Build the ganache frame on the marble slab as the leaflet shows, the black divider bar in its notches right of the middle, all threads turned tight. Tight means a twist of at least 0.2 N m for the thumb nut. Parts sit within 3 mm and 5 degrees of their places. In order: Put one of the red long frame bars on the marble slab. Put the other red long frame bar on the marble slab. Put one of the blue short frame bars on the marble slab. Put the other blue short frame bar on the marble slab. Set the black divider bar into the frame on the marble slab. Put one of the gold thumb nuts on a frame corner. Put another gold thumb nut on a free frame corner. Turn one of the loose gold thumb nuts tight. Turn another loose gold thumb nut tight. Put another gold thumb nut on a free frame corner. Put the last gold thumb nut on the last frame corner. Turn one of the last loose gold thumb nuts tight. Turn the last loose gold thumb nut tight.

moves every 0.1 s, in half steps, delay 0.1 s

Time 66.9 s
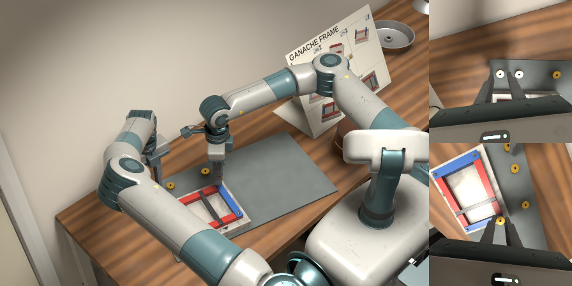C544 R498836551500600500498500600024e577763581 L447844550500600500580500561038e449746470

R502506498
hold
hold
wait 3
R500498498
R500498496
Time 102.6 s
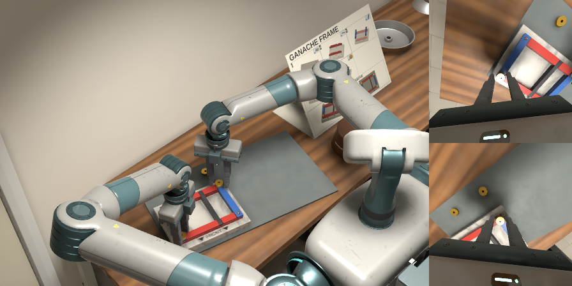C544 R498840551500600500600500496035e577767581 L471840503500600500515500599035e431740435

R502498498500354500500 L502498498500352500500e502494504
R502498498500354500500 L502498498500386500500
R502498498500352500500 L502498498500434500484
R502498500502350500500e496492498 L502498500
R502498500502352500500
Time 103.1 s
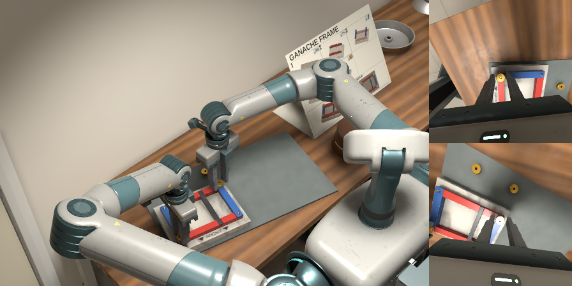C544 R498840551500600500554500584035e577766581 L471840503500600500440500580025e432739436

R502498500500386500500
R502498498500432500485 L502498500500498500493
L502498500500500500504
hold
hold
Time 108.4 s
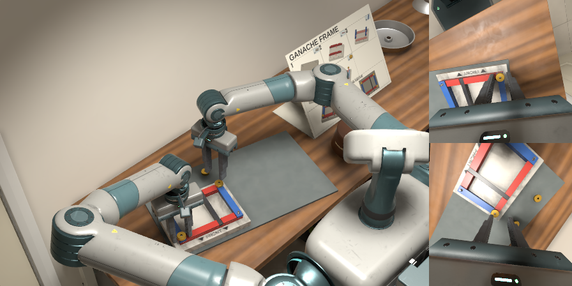C544 R493833559500600499411500545039e575769580 L471840503500600500422500438035e430744434

R461532577502396502500 L502498500500364500500
R471552558502418502500 L502498498500358500500
R482560535502450502500 L502498498500356500500e500498500
R493550516 L502498498500354500500
L502496498500356502500
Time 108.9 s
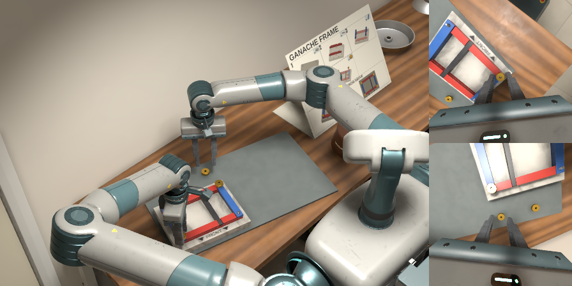C544 R487841571500600500401500489038e572772578 L471840503500600500507500400035e430743434

L502496500500384502500
L502498500500428500484e502498506
R502500498500500500500 L502498500500466500500
hold
hold
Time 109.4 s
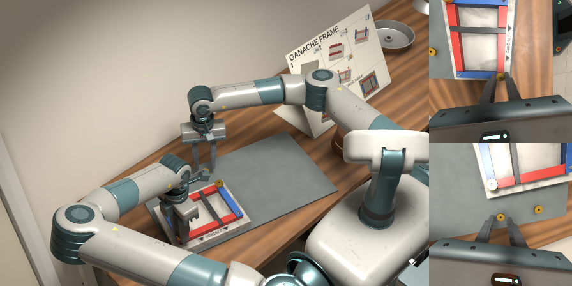C544 R486843572500600500401500487038e572773577 L471840503500600500564500423024e431742435

hold
L502498500502498500494
hold
hold
hold
hold
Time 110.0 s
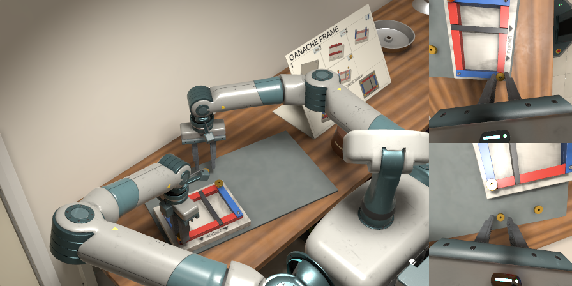C544 R486843572500600500401500487038e572773577 L471840503500600500564500424024e431743435

hold
hold
L502498502
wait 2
R502498500500488500500 L502498502500546500500
R502500500500476500500 L502498502500592500500
R502506500500470500500 L502498500500628500500e500508504
R500514500500474500500 L500498500500642502500
R500522500500482500500 L500498500502648502500
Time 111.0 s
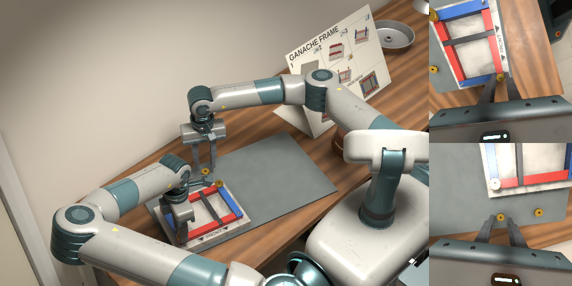C544 R486844572500600500404500474038e571773577 L472840503500600500512500401025e430743435

R502526500 L500498500500648500500e500502502
R502528500 L500498500500650500500
R502526500 L502498500500648500500
R502520500 L502498500500648500500e500508504
R502510500500500500462 L502498498500648500500
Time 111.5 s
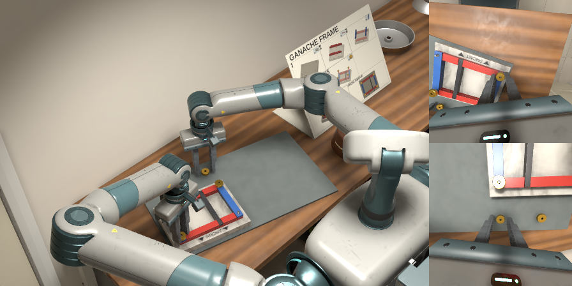C544 R486850572500600500405500470038e571776577 L471840503500600500428500431026e430744434

L502498498500648500500e500504502
L502498498500640500500
L502498498500602500500
L502498500500556500510
hold
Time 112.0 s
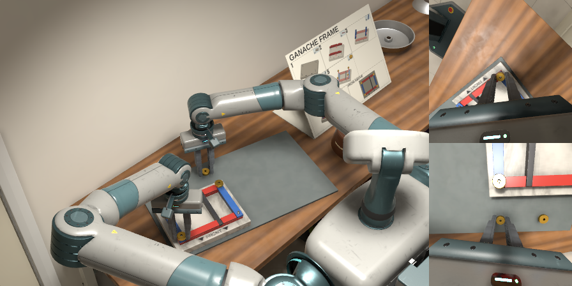C544 R486851572500600500405500470024e571777577 L472840503500600500401500514025e430745434

R502498498
hold
hold
hold
R502472500
R502446498500498502500
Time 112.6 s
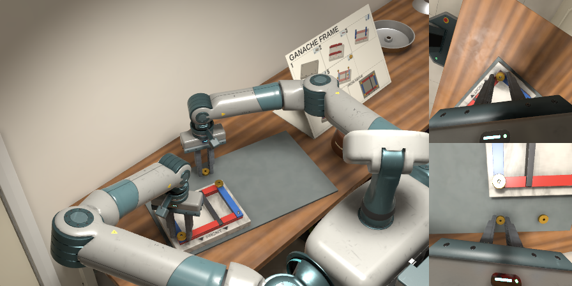C544 R486850572500600500405500470024e571776577 L472840503500600500402500520035e430745434

R504410494500486502500 L502498498
R509396487500466500500
R516412473500430500500
R524446462500394498500
R527476452500370498500
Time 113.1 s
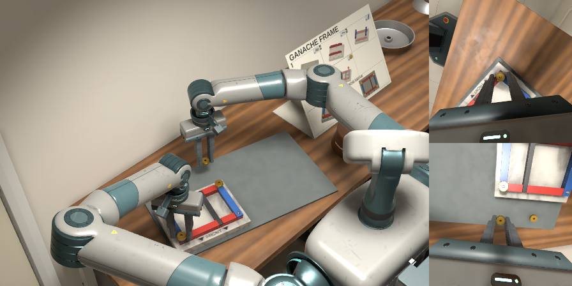C544 R488834568499600500420500440024e573767579 L472840503500600500402500520035e430745434

R529490452500360498500
R529496450500356500500e510494505
R529498448498356500500e510492505
R529498448498354500500
R529498448498354498500
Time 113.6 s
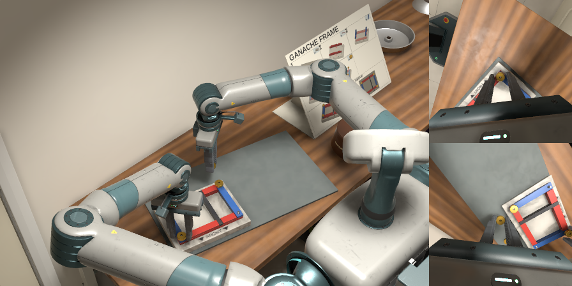C544 R493833560500600501497500400024e576765580 L472840503500600500402500520035e430745434

R529498448500354500500
R529498448500354500500
R529498450500356500500
R529498450500356498500
R529498450500354498500
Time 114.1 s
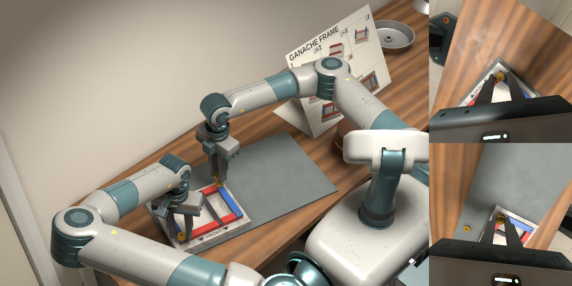C544 R498833549499600500584501447024e578765581 L472840503500600500402500520035e430745434

R529498448500354498500
R529498448500354500500
R529498448500354500500 L502496498
R529498448500354500500 L502480498
R529498448500354498500e492494496 L500464506500494500506
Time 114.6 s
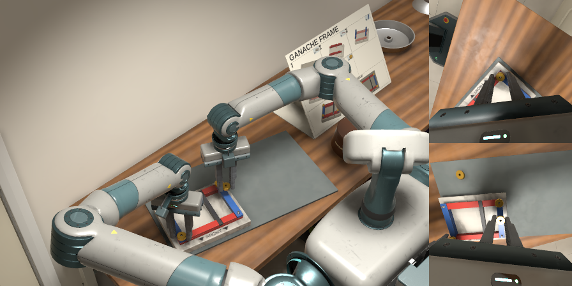C544 R504833538499600500584500554024e578765581 L472839503500600500402500520035e430745434

R529498448500354498500e494492498 L492458537500464502500
R529498450500356498500e492492496 L484462573500426502500e521478551
R529500452500360500500 L478474607500392500500e533488580
R527502454500366500500 L476484630500370500497e542494598
R522510463500390500500 L472494640500360500500e548504605
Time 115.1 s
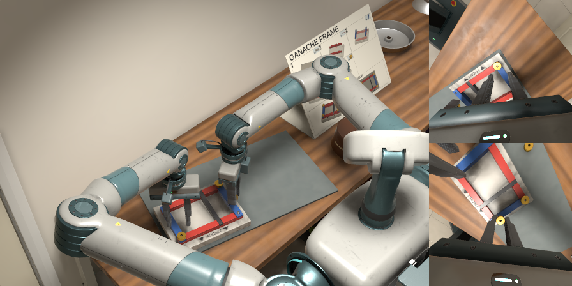C544 R510833528500600500499500600024e576763580 L468833518500600499405500469038e435741444

R516516471500418500500 L471498642502354502500e555510609
R511518481500452500500 L471498644502352504500e563514610
R507514490 L473502642502354504500e569522610
R504510496 L474518634502364502500e573534608
R502506498 L477538616502380502500
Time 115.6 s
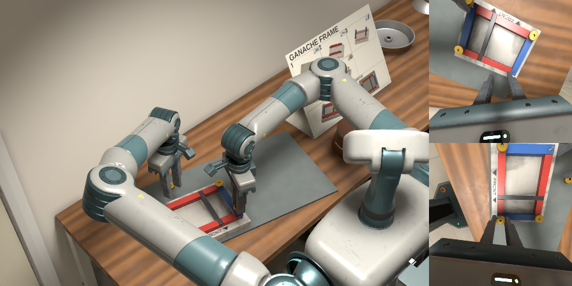C544 R512836524500600500463500593024e575765580 L463833544500600499468499405038e447744467

L483556579502416502500
L491560543502452502500
L495544516
L498524502
hold
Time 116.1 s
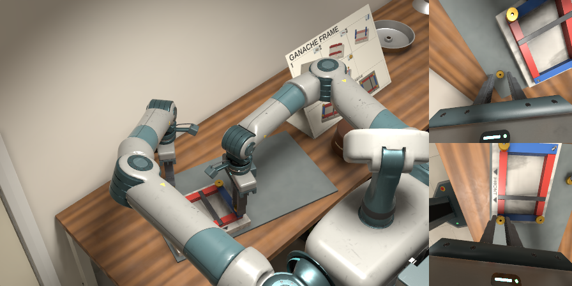C544 R512837524499600500463500593024e575766580 L460843558501600499515499401038e454752476

hold
hold
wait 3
R500498498 L500498496
hold
L500498496
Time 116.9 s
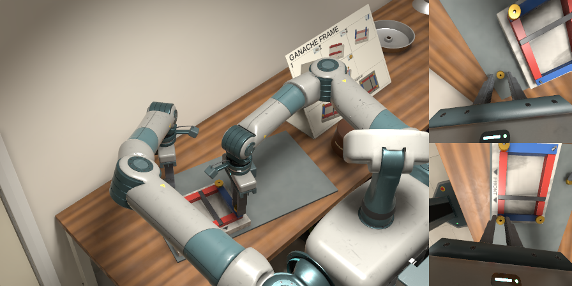C544 R512837524499600500463500593024e575766580 L460844558500600500515500401038e454752476

hold
hold
L500498498500488502500
L500498498500476502500
L500506498502470500500
L500512498502474500500
